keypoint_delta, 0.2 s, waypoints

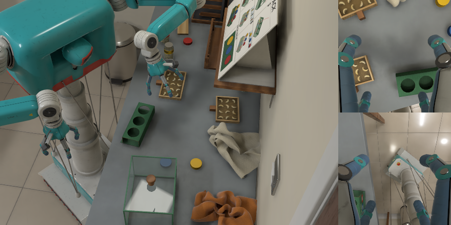R -370 1212 875, 1 100 0, -57 0 82, 100, tips 0 -57 123, 56 0 123, 0 56 123, -57 0 123. L -11 1229 1177, 33 93 -16, 27 -25 -93, 125, tips 0 69 123, 69 0 123, 0 -69 123, -70 0 123. Base. Camera 1419, 0 76 64, 100 0 0

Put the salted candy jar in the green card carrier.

R500500500498501503504501496t500501500i500500500m500500500r500500500 L500500500502499495499502503i500500500m500500500r501500500 B500499509
